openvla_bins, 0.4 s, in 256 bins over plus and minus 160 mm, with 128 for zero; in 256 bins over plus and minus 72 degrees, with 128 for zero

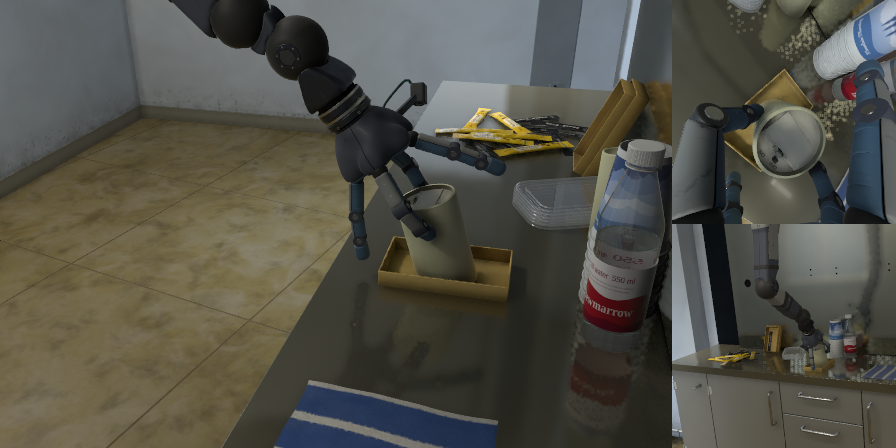R 112 -12 833, 62 74 26, -17 44 -88, 67, tips 0 -41 146, 101 0 140, 0 42 146, -99 0 141. Base. Camera 453, -2 -89 -45

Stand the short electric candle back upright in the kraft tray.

128 120 124 128 127 128 89 128 128 128 125 128 130 128 128 128 130 128 129 128 128 128
